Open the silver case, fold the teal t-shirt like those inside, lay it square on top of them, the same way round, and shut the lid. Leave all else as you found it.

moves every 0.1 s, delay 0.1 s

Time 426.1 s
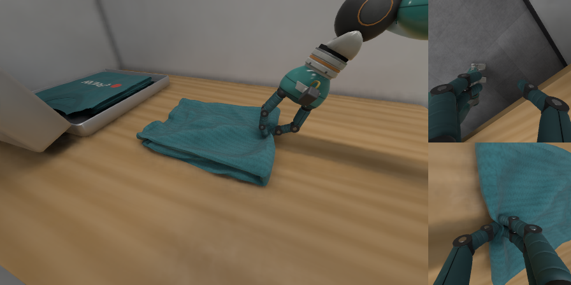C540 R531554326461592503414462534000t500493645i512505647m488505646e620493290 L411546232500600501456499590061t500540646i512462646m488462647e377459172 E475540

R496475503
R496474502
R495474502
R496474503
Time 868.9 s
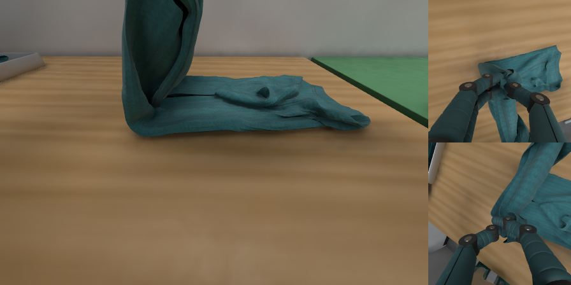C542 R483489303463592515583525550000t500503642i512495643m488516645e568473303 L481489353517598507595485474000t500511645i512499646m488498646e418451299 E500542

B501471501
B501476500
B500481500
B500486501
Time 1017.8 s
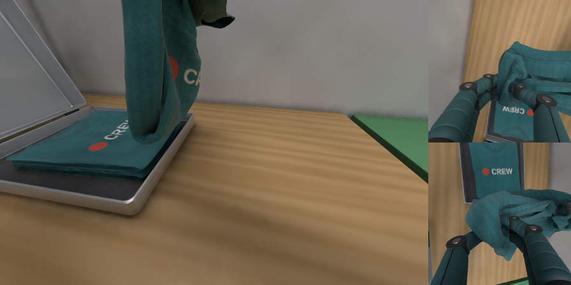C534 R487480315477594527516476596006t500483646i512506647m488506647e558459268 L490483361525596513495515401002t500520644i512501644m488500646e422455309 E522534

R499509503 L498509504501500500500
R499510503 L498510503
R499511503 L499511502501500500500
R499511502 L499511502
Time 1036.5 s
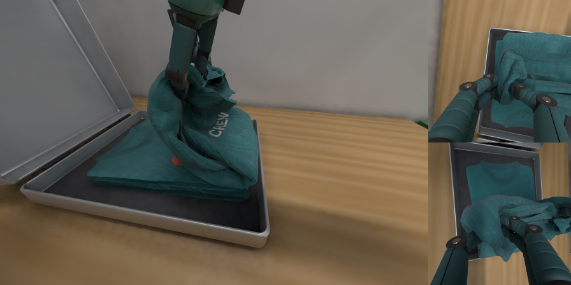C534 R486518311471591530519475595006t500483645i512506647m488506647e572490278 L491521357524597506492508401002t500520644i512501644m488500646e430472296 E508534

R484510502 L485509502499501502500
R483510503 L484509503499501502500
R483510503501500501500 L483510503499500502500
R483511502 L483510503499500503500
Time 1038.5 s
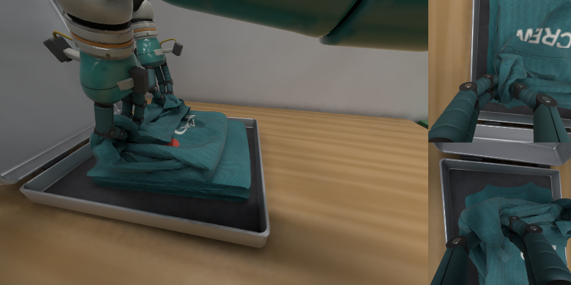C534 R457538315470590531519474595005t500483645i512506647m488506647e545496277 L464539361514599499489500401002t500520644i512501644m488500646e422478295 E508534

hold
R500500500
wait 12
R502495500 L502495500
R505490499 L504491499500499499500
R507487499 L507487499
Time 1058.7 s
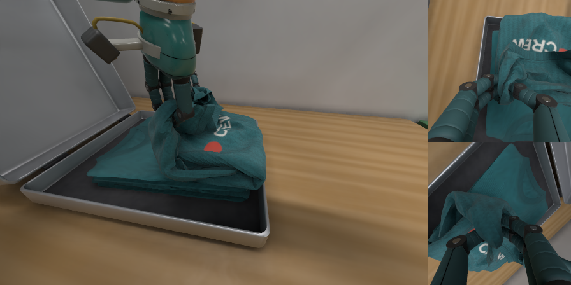C534 R479530314479594528432465565005t500484645i512506647m488505646e564481281 L485532359538593497491501400002t500520644i512501644m488500646e426480295 E508534

R499496501502487496500 L500497500500501499500
R498496500502488496500 L500497501499500499500
R499497500502489497500 L500498501499500499500
R499497500502490497500 L500498500
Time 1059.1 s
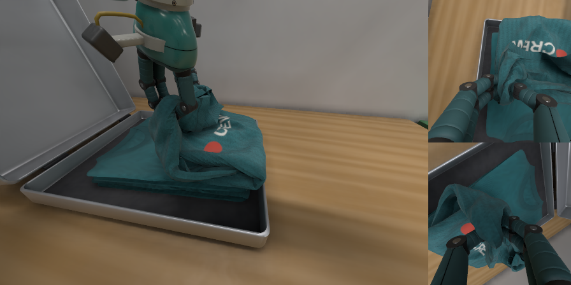C534 R478529314479594528420467550004t500484645i512506647m488505646e563479281 L485531359539592496490500400002t500520644i512501644m488500646e427480295 E508534

R500497500502492498500 L500498500500500499500
R500498500501495499500
R500500500t500516493i500486493m500488494
Rt500520491i500484492m500486493
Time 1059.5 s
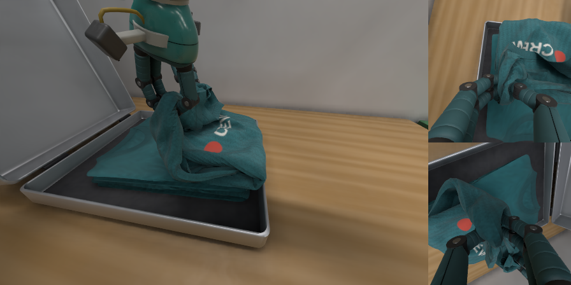C534 R478528315479594528415468541004t500484645i512506647m488505646e563478281 L485531359540591496490500400002t500520644i512501644m488500646e426480295 E508534

Rt500522489i500482490m500483491
Rt500525487i500480489m500481490
Rt500526486i500479488m500480489
Rt500527485i500478487m500479488
Rt500530483i500476486m500477487
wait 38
R499500500501497498500
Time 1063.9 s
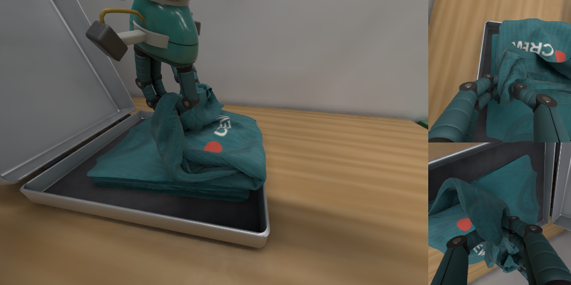C534 R478528315479594528415468541003t500485645i512505647m488505646e563478281 L485531359540592496490500400002t500520644i512501644m488500646e426480295 E508534

R498499500502493497500 L499499500500500499500
R496499500502490497500t500528485i500478488m500479489
R496500500502489497500t500523488i500481490m500483491 L498500500499500499500
R496500500502488497500t500526487i500479489m500481490 L498500500499500499500
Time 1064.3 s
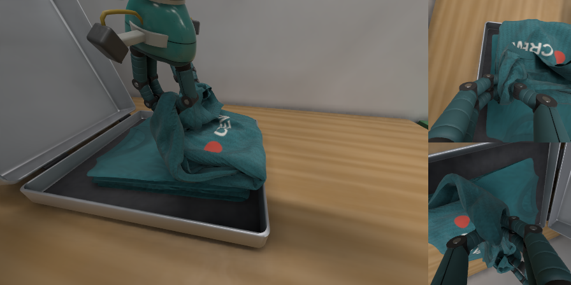C534 R477528315479594528409471529003t500484645i512505647m488504646e562477281 L484530359541591496490500400002t500520644i512501644m488500646e426480295 E508534

R496499501503487496500t500528484i500477487m500478488 L499500500500500499500
R495498501503486495500t500530483i500476486m500477487 L499499500500500498500
R495499501503486495500e495492501 L498499500
R495500500503485495500 L497499501500500499500
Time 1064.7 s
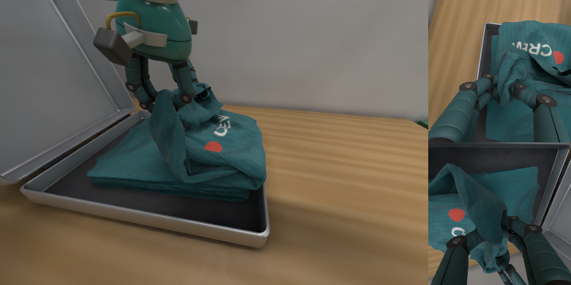C534 R475527315480594528403476509003t500485645i512505647m488504646e560475282 L484530359543590495490500400002t500520644i512501644m488500646e425480295 E508534

R495499500503484495500 L498499501500500498500
R495498501503484496500
R495499501503484495500 L498500500500500498500
R495500500503484495500
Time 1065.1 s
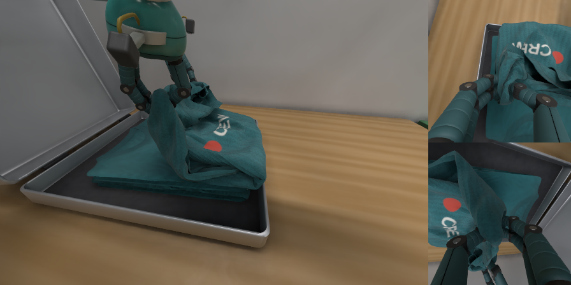C534 R473527315479594528403484482002t500485645i512505647m488504646e558473282 L483530359546589495490500400002t500520644i512501644m488500646e424481294 E508534

R495499500504484495500 L498499500500500499500
R495499500504485495500 L499499500500500498500
R495499501503485495500 L498499500
R495499500502486496500 L498499501499500499500
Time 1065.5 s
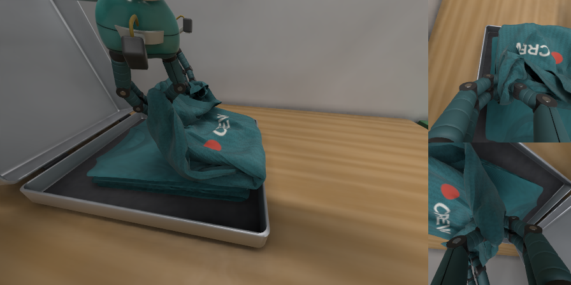C534 R471527316480594528408491463002t500485645i512505647m488504646e555471282 L482530359547588495490500401002t500520644i512501644m488500646e423481294 E508534

R495499500503486496500 L498499501499500499500
R496499500503487496500 L499500500500500499500
R496499500502489496500 L499500500500501499500
R497500500502490497500 L499499500500500499500
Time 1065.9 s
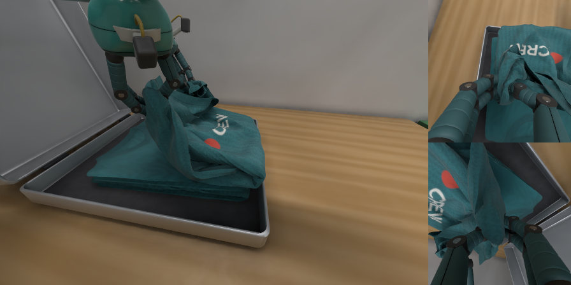C534 R469526316480594528417499445002t500485645i512505647m488504646e554470282 L482529359549587494489499401002t500520644i512501644m488500646e423482294 E508534

R498500500502492498500 L499499500500500499500
R499500500501495499500
hold
hold
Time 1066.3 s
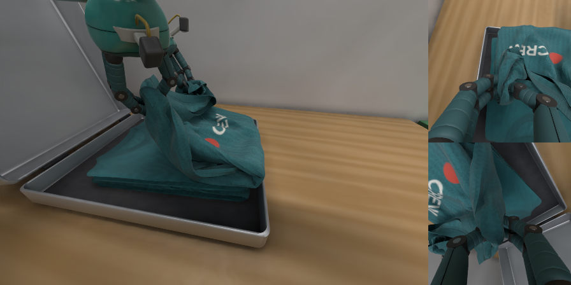C534 R469526316479594528420500440002t500485645i512505647m488504646e553470282 L481529359549587494490499401002t500520644i512501644m488500646e422482294 E508534

hold
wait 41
R499500500501497499500 L499501501500500499500
R497501500501495498500
R496502501501493498500 L498501500500500499500
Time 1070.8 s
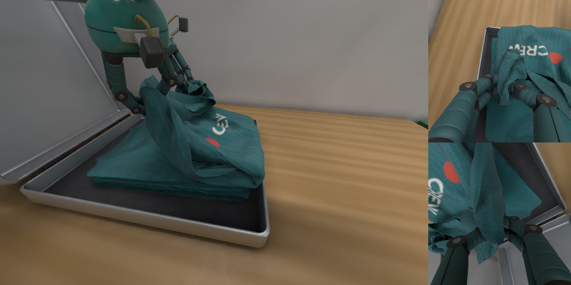C534 R468527316479594529422502437002t500485645i512505647m488504646e553470282 L481530359550586494489499401002t500520644i512501644m488500646e422482294 E508534

R496502501501492497500 L498501500500500499500
R496502500502491497500 L497501501500500499500
R495502500502490497500 L497501501500500498500
R495503501502489497500 L497502500
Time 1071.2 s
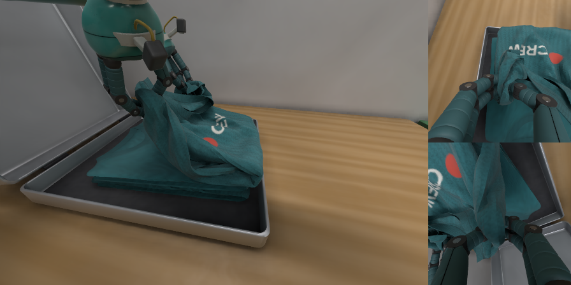C534 R466528316479594528431507428002t500485645i512505647m488504646e551470282 L480530359552585494489500401002t500520644i512501644m488500646e421483294 E508534

R495503501502489497500 L497502500500500498500
R495503501503488496500 L497502501
R495502501503488496500 L496502501500500498500
R494502501502488496500 L497502500500500498500
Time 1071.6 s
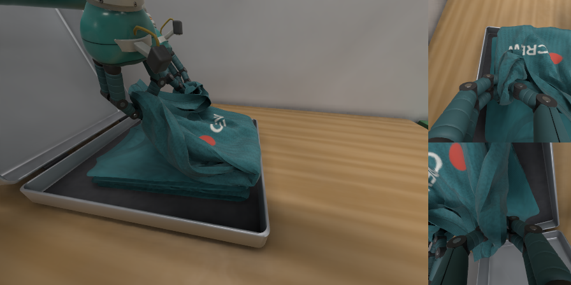C534 R464529317480594528447514416002t500485645i512505647m488504646e548470282 L478531360554584494489500401002t500520644i512501644m488500646e420484293 E508534

R494503501502488497500 L497502501500500498500
R494503501503488497500 L497502501500500498500
R495503501503489497500 L497502500
R495502501502490496500 L497501500500500499500
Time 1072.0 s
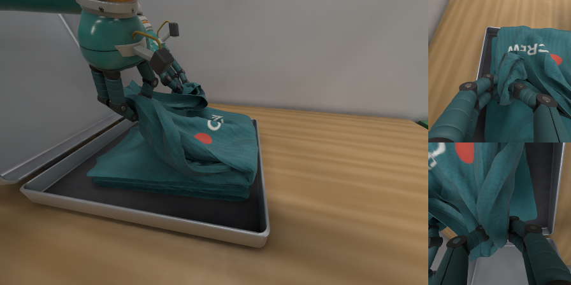C534 R462530317479594528460519410002t500485645i512505647m488504646e546470281 L477532360556583494489500401002t500520644i512501644m488500646e419485293 E508534

R496503500502490497500 L497501501500500498500
R496502500502490497500 L496502501
R496503500502491497500 L497502500500499499500
R496502501501492498500e495496499 L498501500500500499500
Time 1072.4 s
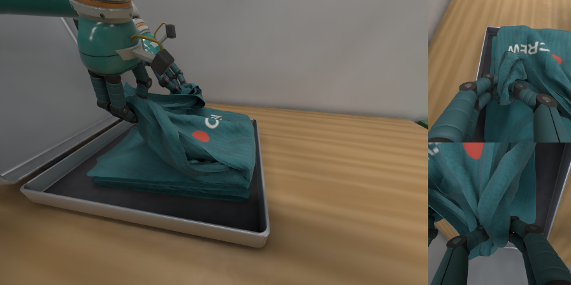C534 R460532318480594528476523406002t500485645i512505647m488504646e544470281 L476532360558581494490500401002t500520644i512501644m488500646e418486292 E508534

R497501500501494498500e497497500 L499501501500500499500
R498500500 L500500501
L500500500
R500499500500499500500
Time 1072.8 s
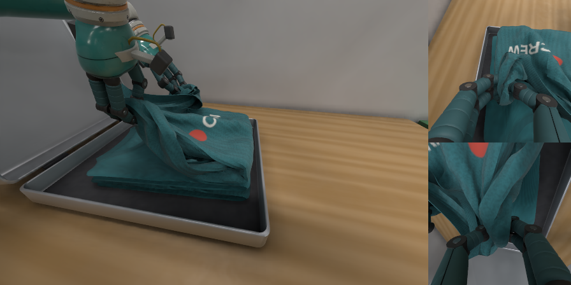C534 R459532318480594528480524405002t500485645i512505647m488504646e542469281 L476532360559581494490500401002t500520644i512501644m488500646e418486292 E508534

hold
hold
R500500500
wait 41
R500501500 L499501500
R501502500 L499502500
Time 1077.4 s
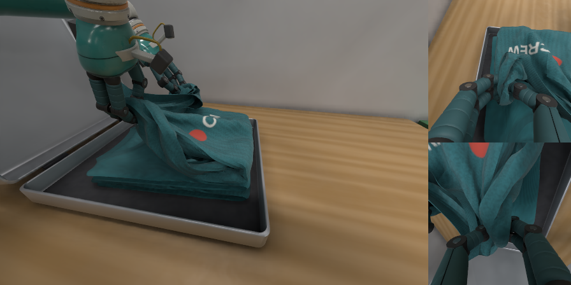C534 R459532318479594528480524405002t500485645i512505647m488504646e543469281 L476532360559581494490500401002t500520644i512501644m488500646e418486292 E508534

R502502500 L499504501
R502502501 L499504501
R502502501 L498503500
R501502500 L498503500
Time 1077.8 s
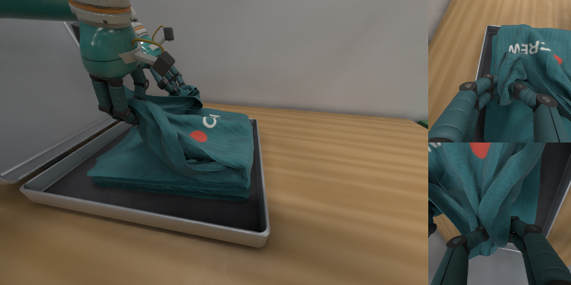C534 R460533318479594528480524405002t500485645i512505647m488504646e543470281 L475534360559581494490500401002t500520644i512501644m488500646e418486292 E508534

R501502500
hold
R500500500
hold
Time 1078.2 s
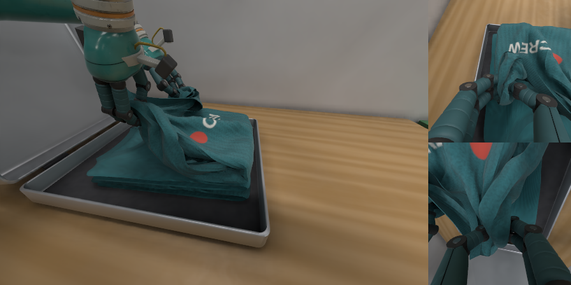C534 R460533318479594528480524405002t500485645i512505647m488504646e544470281 L475534360559581494490500401002t500520644i512501644m488500646e418487292 E508534

hold
Lt500473486i500517490m500521487
Lt500481492i500506495m500509493
L500500499t500496499i500487502m500489500
Lt500506502i500476503m500478501
Lt500508502i500475502m500476501
Lt500509502i500482501m500479500
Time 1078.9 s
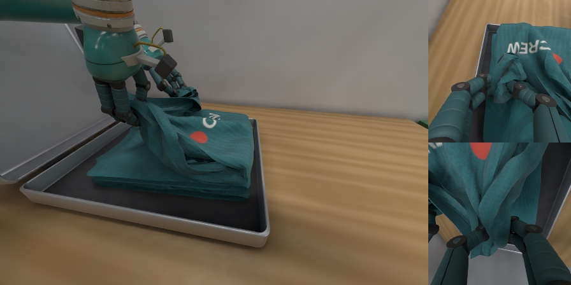C534 R460533318479594528480524405002t500485645i512505646m488504646e544470281 L475534360559581494490500401028t500524646i512478646m488479646e417487292 E508534

L500500500t500504500i500492500m500491500
Lt500501500i500499500m500498500
hold
Lm500502500
L500500499
L500500498
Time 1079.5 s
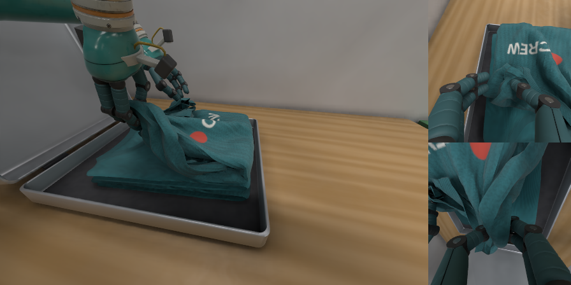C534 R460533318479594528480524405002t500485645i512505646m488504646e544470281 L475534360559581494490500401035t500527646i512475646m488475646e417487292 E508534

hold
L500500499
L500500498
hold
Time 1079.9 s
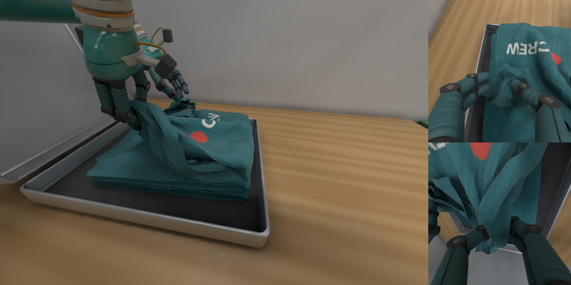C534 R460533318479594528480524405002t500485645i512505646m488504646e544470281 L475534359559581494490500401035t500527646i512475646m488475646e416487292 E508534

L500500498
hold
L499500499
hold
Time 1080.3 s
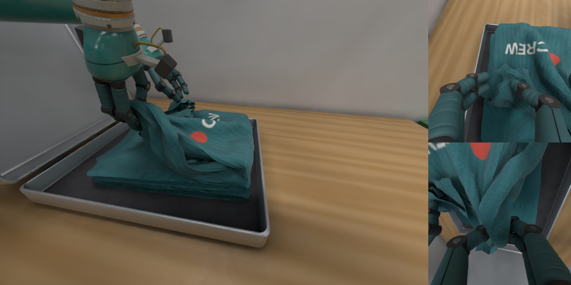C534 R460533318479594528480524405002t500485645i512505646m488504646e544470281 L475534358559581494490500401035t500527646i512475646m488475646e415487291 E508534

L500500499
hold
hold
L500499500t500501500i500499500m500499500
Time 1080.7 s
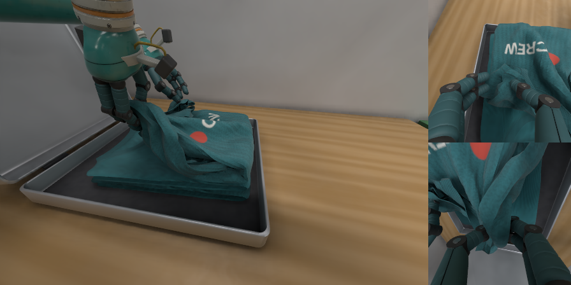C534 R460533318479594528480524405002t500485645i512505646m488504646e544470281 L475534358559581494490500401035t500527646i512475646m488475646e415487291 E508534

R500500499501501500500 L501495500499498502500t500503500i500497500m500497500
R499501499501501501500 L503490501499496504500
R499501499501502501500 L504487501498495506500
R499501498502502501500 L504487500498495507500
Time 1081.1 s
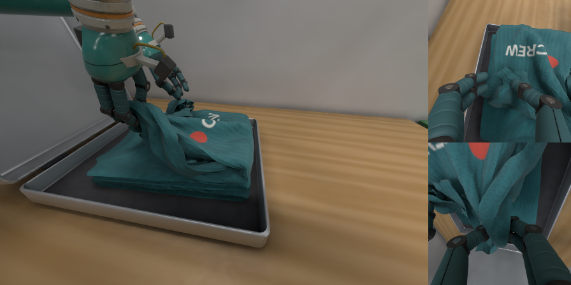C534 R460533318479593529478525406002t500485645i512505646m488504646e544470281 L476531358554584495495498400040t500529646i512472646m488472646e415485292 E508534

R499501498502502501500 L505487500497495508500
R499501499502502501500 L504489500497494508500
R499502498502502501500 L505492500498493507500
R498502498 L504496499498491506500
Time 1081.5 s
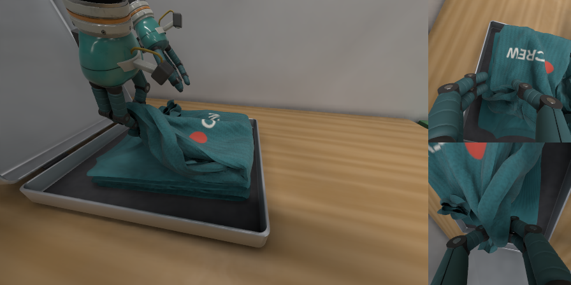C534 R460534317479592533474527407002t500485645i512505646m488504646e544471281 L477526358544590497506494400040t500529646i512472646m488472646e418480293 E508534

R498502498501501501500 L503498499499489505500
R499502498502500502500 L503499499500488504500
R499502498502500501500 L504500499500487504500
R499502499502501501500 L504500499500487504500
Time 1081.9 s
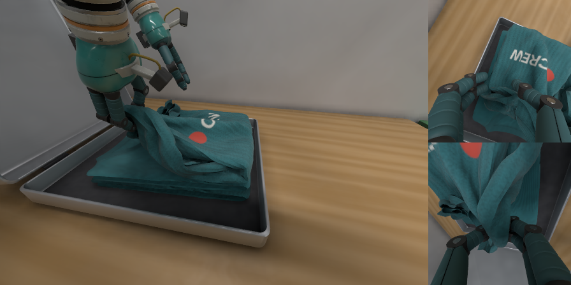C534 R459535316477591535473529408002t500485645i512505646m488504646e545471281 L479526358538592504524494403040t500529646i512472646m488472646e416478293 E508534

R499502499502500501500 L504499499500487504500
R499502498502500501500 L503499498500486504500
R499502498503500501500 L504500497500486505500
R499502498 L504500498500486505500
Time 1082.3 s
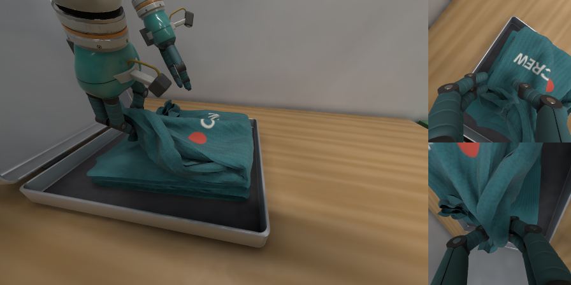C534 R459536316476589538472531409002t500485645i512505646m488504646e545472281 L480526357531594510542496409040t500529646i512472646m488472646e415477293 E508534

R499502499502500501500 L505500498500485504500
R499503498502501501500 L504500497499485504500
R499503498502501501500 L504500497499485505500
R499502498502500501500 L504500497500485505500
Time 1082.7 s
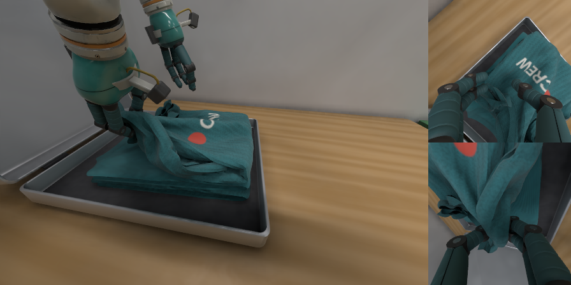C534 R458537315475588541471533410002t500485645i512505646m488504646e546473281 L482526356520597516563499422040t500529646i512472646m488472646e417475294 E508534

R499503499503500501500 L503500496500486505500
R499503499 L503500496500486505500
R499503498502501501500 L503500496500486504500
R499502498502501501500 L503501496500486504500
